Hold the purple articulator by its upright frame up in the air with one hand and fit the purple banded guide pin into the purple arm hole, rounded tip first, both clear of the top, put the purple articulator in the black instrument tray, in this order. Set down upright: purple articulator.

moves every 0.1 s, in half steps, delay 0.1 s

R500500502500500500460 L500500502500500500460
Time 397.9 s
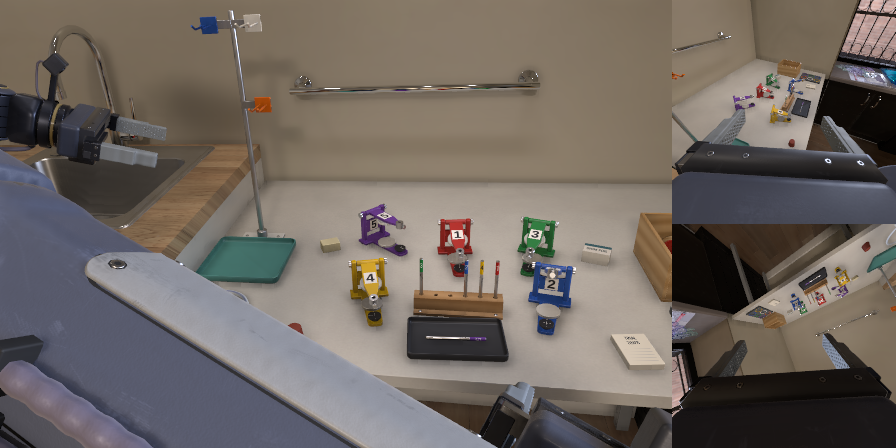C527 R531570303536553577421473555110e445515295 L429567452593534512513501401110e368527370

R502504516498494498460 L511510509498498502460
R502510536493486495460 L529526521498496504460
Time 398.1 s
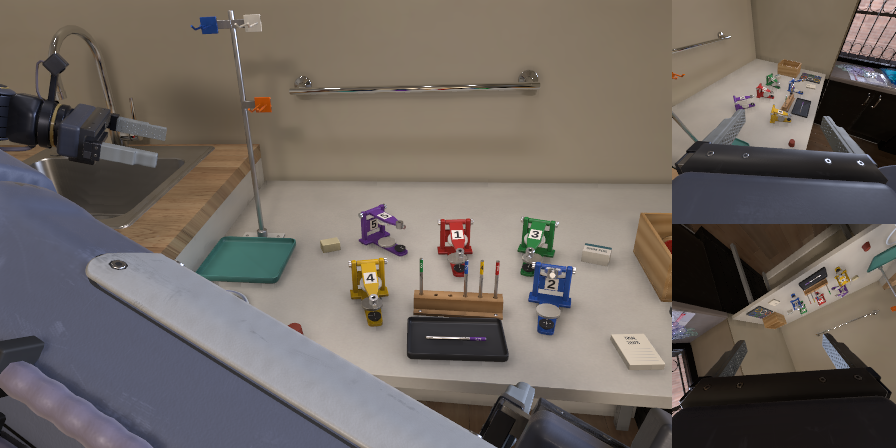C527 R531570304536553577421473555110e445515295 L429567452593534513513501401110e368527370

R507518558489478491500 L546544533497492508500
R509522574487474489460 L555554542495488511460
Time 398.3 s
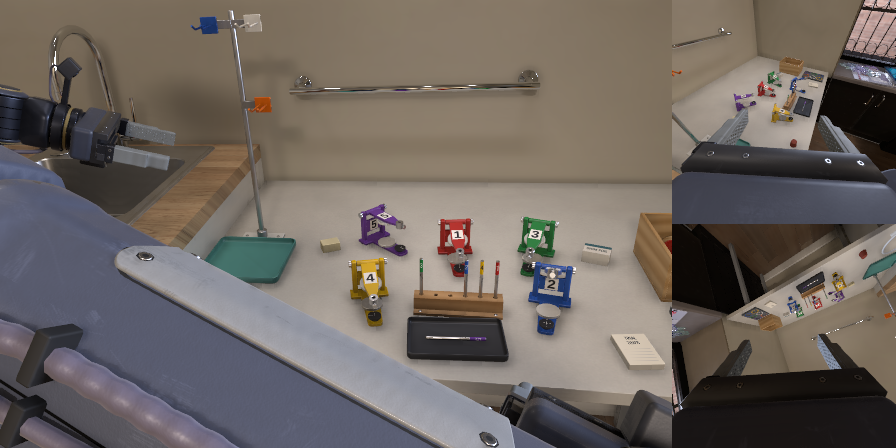C527 R531572308532554578417477551089e445515295 L433571455592536514515500401095e369525373

R510526581485470490460 L562560547495488511460
R510528585482468488460 L566564549495488513461
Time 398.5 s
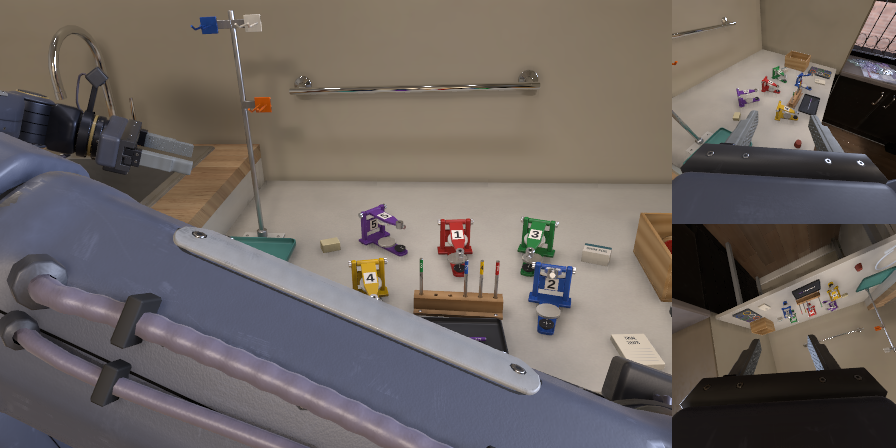C527 R532574314528556578413481545067e446515294 L438575458591539516518499402073e370522378

R510528587482468488471 L568566550495486513500
R508526584484468488500 L568564550495486513500
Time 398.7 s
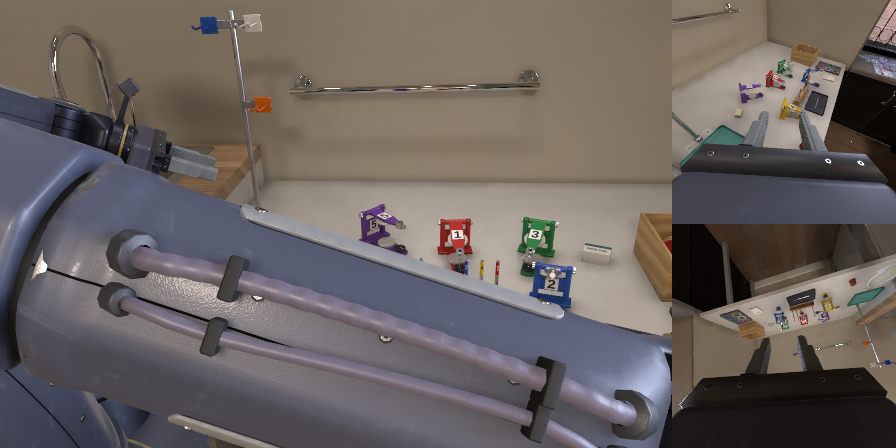C527 R534577326519561577406489532031e449515292 L447584465587544520523498403037e370519388

R508526584484468488500 L568564550495486513500
R510528585484468486500 L568564550495486513500
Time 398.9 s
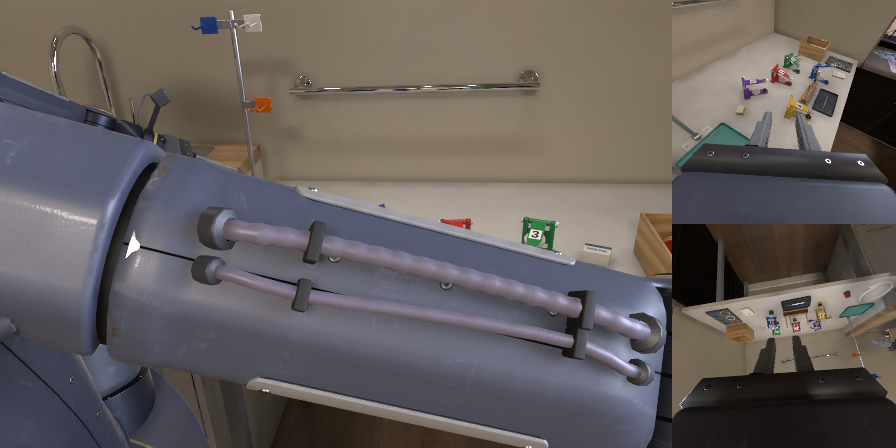C527 R534580335513565575402495521024e452516291 L454591470584549523528498404034e372517399

R510528585484468486500 L568566550495486513500
R510528583484468488500 L568566550495486513500
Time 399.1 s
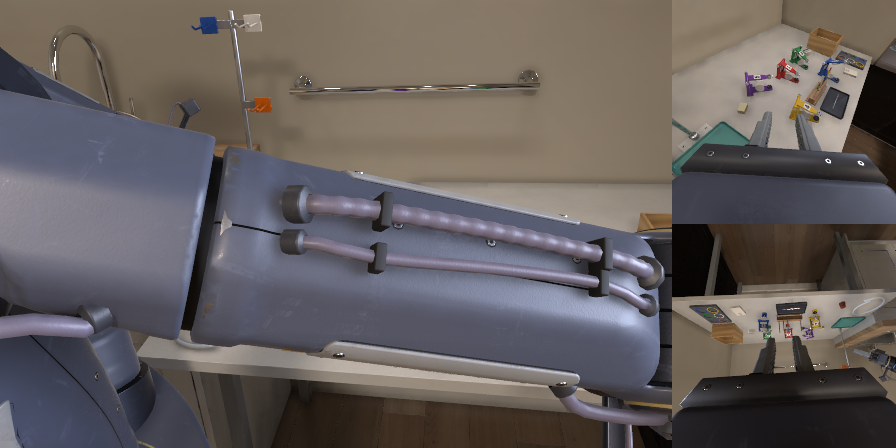C527 R536584344508569572400501509024e457517290 L462598475581553526532497405034e375515411

R512528583484468488500 L568564550495486513500
R511526579484468488500 L566562551495486513500
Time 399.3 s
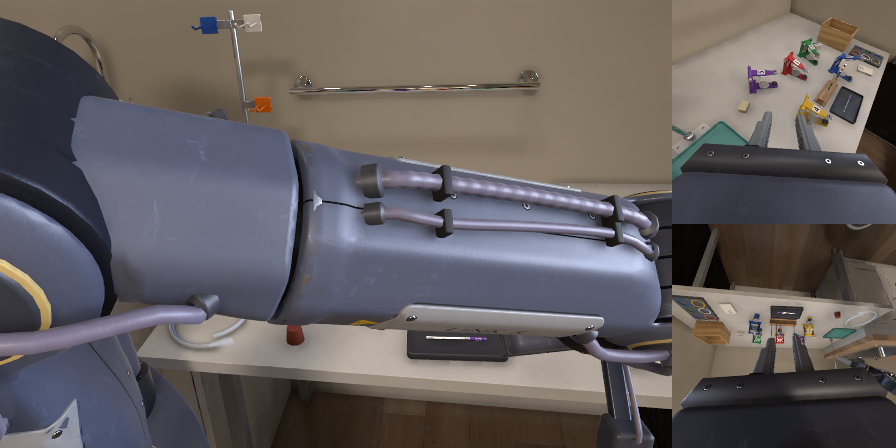C527 R537587353502573568400505497024e463518290 L469605481577557529537497407034e381516424

R510526581484468488500 L563560555495486513500
R510526581484468486500 L561558559495486513500
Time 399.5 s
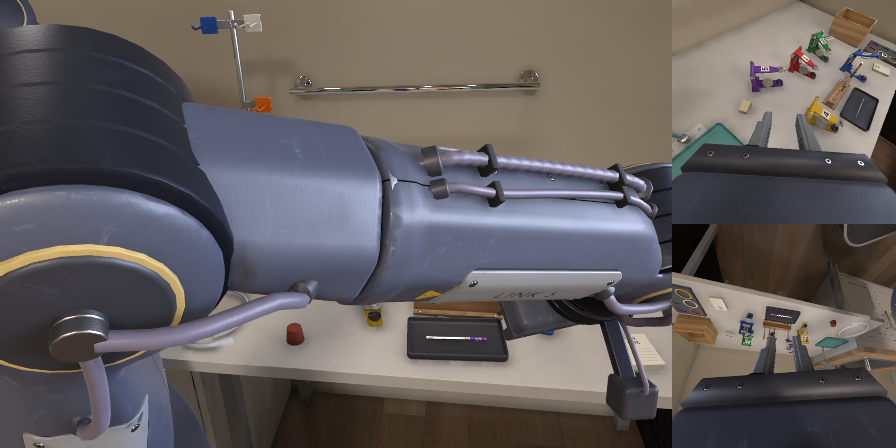C527 R538590362497577564402509484024e471520291 L476612486572562531541497409034e388518434

R510528581484468486500 L558552568495488513500
R509528579484468488500 L555546576495488513500
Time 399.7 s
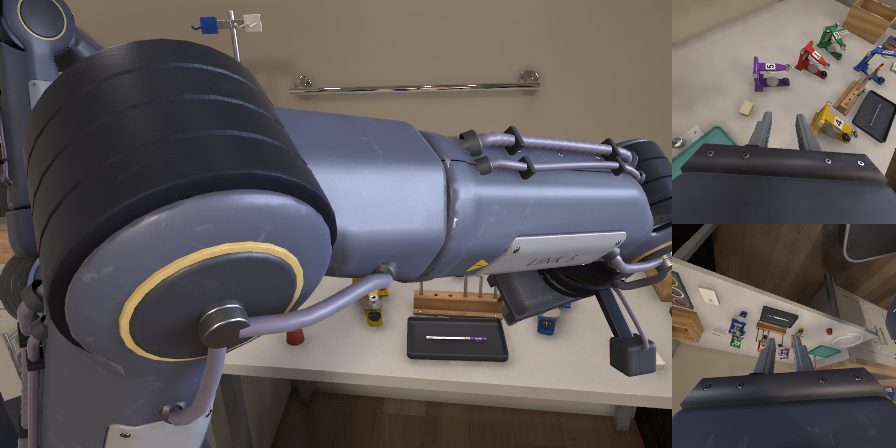C527 R540592368495580560404512475024e479522294 L481617491569565533545498411034e396521443

R511526581482468488500 L548538583497486512500
R511526581482468488500 L540532584497486510500
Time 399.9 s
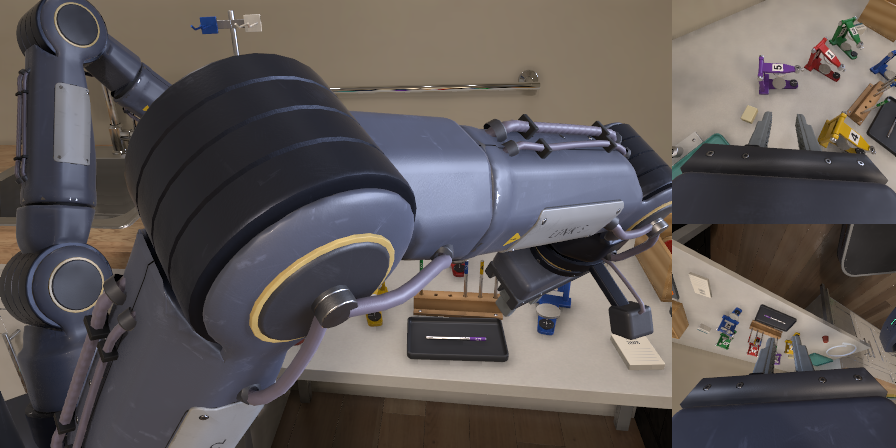C527 R541596379491585553409515460024e486525299 L489623500563570535550498413034e404525450

R511526581484468486500 L531522577497490508500
R511528579484468486500 L522514566497492506500
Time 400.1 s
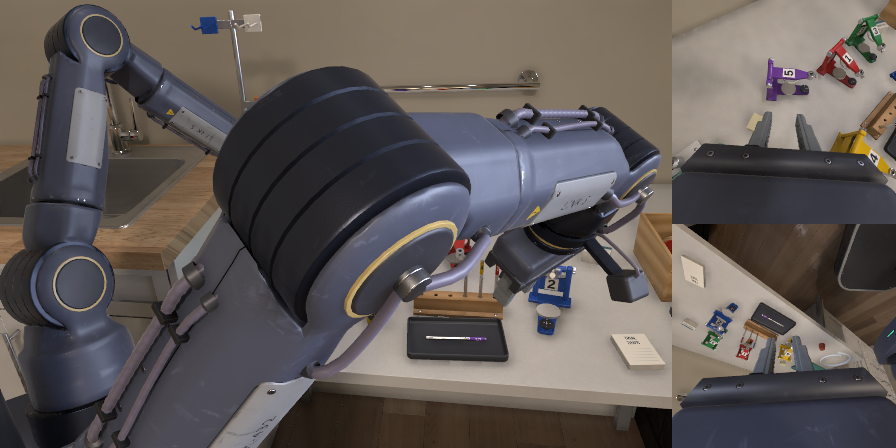C527 R543599388489588545416516448024e493528306 L493627509559572536553499415034e408530457

R511526579484468488500 L516508549498494504500e512532533
R513528579484468488500 L512504533
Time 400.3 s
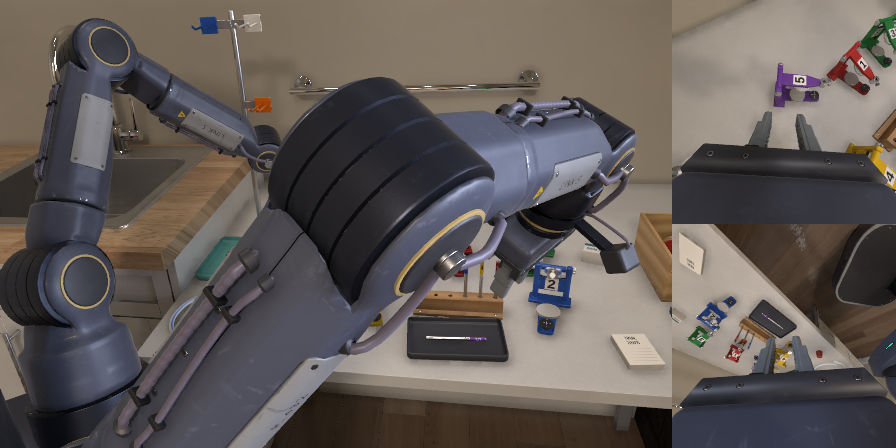C527 R544602397488591539423516438024e498531315 L496628515556574537556499417034e408535464

R515528579484468488500 L506502517
R513526579484468488500 L499498508
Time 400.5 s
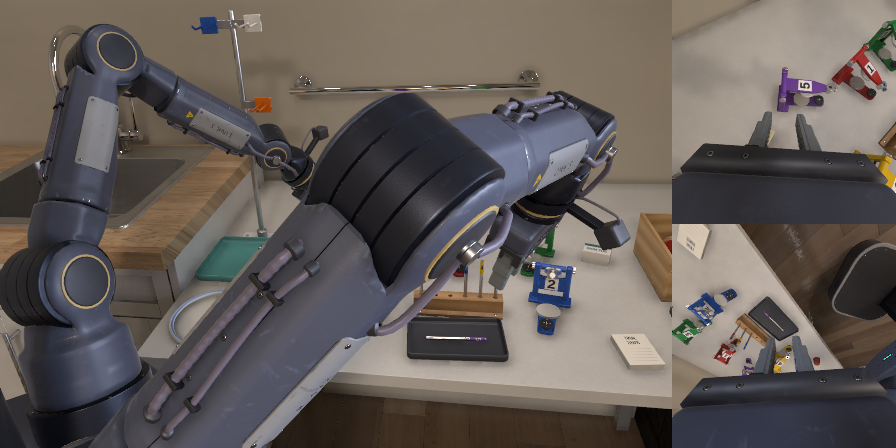C527 R546605406487594532432515428024e503536325 L497629518555575537556500417034e409537466

R513530577484468486500
R513534575484468486500
